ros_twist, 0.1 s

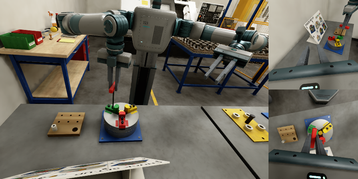R 656 -155 233, 0 0 -100, 10 99 0, 17. L 658 247 352, 61 -57 -54, -68 -73 0, 32. Base. Camera 1147 -49 567, -83 -2 -56, -10 99 12

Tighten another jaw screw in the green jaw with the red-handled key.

right_twist: {linear: {x: 0.000, y: 0.000, z: 0.000}, angular: {x: 0.00, y: 0.01, z: 1.89}}
right_gripper: {position: 0.000}
left_twist: {linear: {x: 0.000, y: 0.000, z: 0.000}, angular: {x: 0.00, y: 0.00, z: 0.00}}
left_gripper: {position: 0.032}
cmd_vel: {linear: {x: 0.000, y: 0.000}, angular: {z: 0.00}}
